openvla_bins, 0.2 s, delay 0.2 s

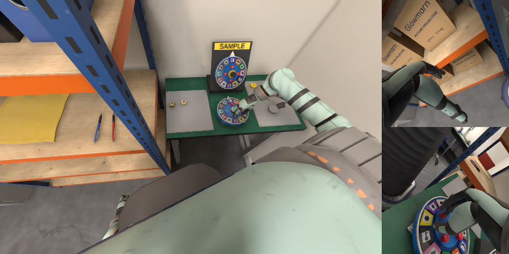R 227 -61 647, -5 44 89, -96 22 -16, 24, tips 13 20 104, 20 58 106, 5 55 102. L -313 404 704, -4 45 89, 42 82 -40, 81, tips 13 10 103, 18 -89 104, 3 -90 105. Base. Camera 903, 4 -45 -89

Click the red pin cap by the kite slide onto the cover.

152 113 134 126 149 170 84 128 128 128 128 128 128 128 127 127 128 128 128 128 128 128 255 128 128 128 128 128 128 128 128 128 128 128 128
